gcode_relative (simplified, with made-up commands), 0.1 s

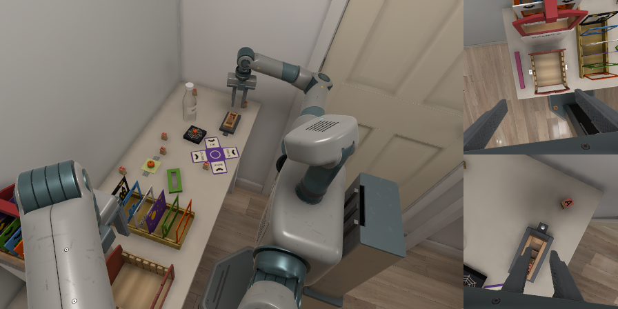R 380 -627 106, 2 -4 -100, -97 -26 0, 34. L 425 303 405, 0 0 -100, 0 -100 0, 128. Base. Camera 190 431 989, 11 -64 -76, -95 -29 11

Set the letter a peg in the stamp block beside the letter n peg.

T1 G91 G1 X-5.1 Y-21.1 Z-3.5 A-0.7 B-0.5 C6.7 S34.4
